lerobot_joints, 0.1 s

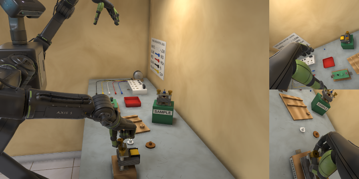R joints 54 98 -68 109 116 -41 -40, 388 -412 95, 4 4 -100, 78 62 6, 5, tips 14 32 106, 18 60 107, 6 45 62, -10 42 56, -22 42 51. L joints 143 20 -90 81 102 -102 69, 423 56 515, 0 0 -100, -99 -14 0, 96, tips 15 12 123, 21 -106 124, 4 -106 125, -13 -107 122, -28 -104 102. Torso joints 430. Base. Camera 234 -1060 530, 28 91 -32, 96 -29 2
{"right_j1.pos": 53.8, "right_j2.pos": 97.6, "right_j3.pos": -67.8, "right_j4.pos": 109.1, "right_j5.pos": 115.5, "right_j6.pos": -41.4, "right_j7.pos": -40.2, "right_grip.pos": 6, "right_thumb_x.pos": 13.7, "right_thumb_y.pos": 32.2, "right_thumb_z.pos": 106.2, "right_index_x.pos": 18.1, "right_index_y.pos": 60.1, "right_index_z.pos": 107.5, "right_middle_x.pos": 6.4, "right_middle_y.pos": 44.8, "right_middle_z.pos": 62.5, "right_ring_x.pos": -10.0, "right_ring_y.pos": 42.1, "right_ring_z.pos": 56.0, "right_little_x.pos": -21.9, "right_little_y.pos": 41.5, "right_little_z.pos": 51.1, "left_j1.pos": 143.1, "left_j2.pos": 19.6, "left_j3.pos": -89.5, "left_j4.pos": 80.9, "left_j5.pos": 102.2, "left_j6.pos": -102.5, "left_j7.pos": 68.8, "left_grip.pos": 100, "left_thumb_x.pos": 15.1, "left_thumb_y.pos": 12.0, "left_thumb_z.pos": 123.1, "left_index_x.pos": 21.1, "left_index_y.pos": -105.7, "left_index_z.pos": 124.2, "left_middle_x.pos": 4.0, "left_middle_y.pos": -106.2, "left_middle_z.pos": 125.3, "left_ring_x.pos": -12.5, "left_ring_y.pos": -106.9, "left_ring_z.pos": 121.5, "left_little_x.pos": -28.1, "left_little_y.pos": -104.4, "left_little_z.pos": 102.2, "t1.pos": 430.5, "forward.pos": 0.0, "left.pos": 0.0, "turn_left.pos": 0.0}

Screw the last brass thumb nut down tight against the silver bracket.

{"right_j1.pos": 51.3, "right_j2.pos": 99.8, "right_j3.pos": -66.9, "right_j4.pos": 113.7, "right_j5.pos": 105.0, "right_j6.pos": -35.2, "right_j7.pos": -22.6, "right_grip.pos": 0, "right_thumb_x.pos": 20.7, "right_thumb_y.pos": 50.2, "right_thumb_z.pos": 95.2, "right_index_x.pos": 22.0, "right_index_y.pos": 41.0, "right_index_z.pos": 95.9, "right_middle_x.pos": 6.4, "right_middle_y.pos": 44.6, "right_middle_z.pos": 62.7, "right_ring_x.pos": -10.1, "right_ring_y.pos": 42.4, "right_ring_z.pos": 55.8, "right_little_x.pos": -21.5, "right_little_y.pos": 41.5, "right_little_z.pos": 50.9, "left_j1.pos": 143.1, "left_j2.pos": 19.5, "left_j3.pos": -89.5, "left_j4.pos": 80.9, "left_j5.pos": 102.1, "left_j6.pos": -102.5, "left_j7.pos": 68.7, "left_grip.pos": 100, "left_thumb_x.pos": 15.1, "left_thumb_y.pos": 12.0, "left_thumb_z.pos": 123.1, "left_index_x.pos": 21.1, "left_index_y.pos": -105.7, "left_index_z.pos": 124.2, "left_middle_x.pos": 4.0, "left_middle_y.pos": -106.2, "left_middle_z.pos": 125.3, "left_ring_x.pos": -12.5, "left_ring_y.pos": -106.9, "left_ring_z.pos": 121.5, "left_little_x.pos": -28.1, "left_little_y.pos": -104.4, "left_little_z.pos": 102.2, "t1.pos": 430.5, "forward.pos": 0.0, "left.pos": 0.0, "turn_left.pos": 0.0}
